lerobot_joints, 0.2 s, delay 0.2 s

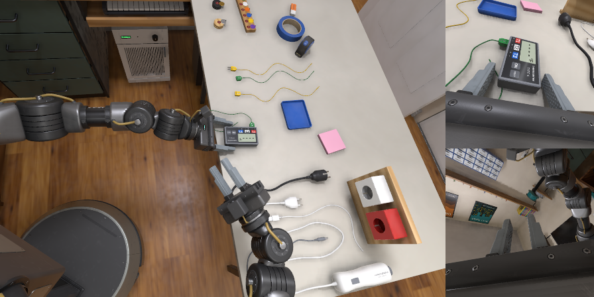R joints 39 86 -61 112 18 43 35, 480 -345 204, 41 91 12, -59 36 -72, 27. L joints 59 -21 -64 44 -17 -19 -133, 651 -314 16, 51 -76 -39, -83 -56 0, 80. Torso joints 586. Camera 294 -357 767, 38 5 -92, 50 -85 16
{"right_j1.pos": 39.5, "right_j2.pos": 85.9, "right_j3.pos": -60.6, "right_j4.pos": 111.8, "right_j5.pos": 18.0, "right_j6.pos": 43.1, "right_j7.pos": 35.1, "right_grip.pos": 24, "left_j1.pos": 59.2, "left_j2.pos": -20.7, "left_j3.pos": -63.9, "left_j4.pos": 44.2, "left_j5.pos": -17.2, "left_j6.pos": -18.5, "left_j7.pos": -133.0, "left_grip.pos": 72, "t1.pos": 585.9}

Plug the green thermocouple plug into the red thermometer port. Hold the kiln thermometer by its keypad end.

{"right_j1.pos": 39.6, "right_j2.pos": 85.9, "right_j3.pos": -60.6, "right_j4.pos": 112.0, "right_j5.pos": 17.8, "right_j6.pos": 42.9, "right_j7.pos": 35.0, "right_grip.pos": 24, "left_j1.pos": 58.3, "left_j2.pos": -18.2, "left_j3.pos": -63.6, "left_j4.pos": 50.1, "left_j5.pos": -18.2, "left_j6.pos": -21.6, "left_j7.pos": -131.9, "left_grip.pos": 72, "t1.pos": 585.9}
